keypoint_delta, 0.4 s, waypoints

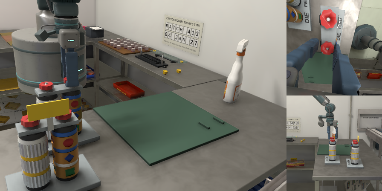R -200 282 733, 0 100 0, -40 0 92, 45. Camera 477, 3 41 91, 100 -7 0

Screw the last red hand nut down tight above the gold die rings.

R490500487536500539465500462
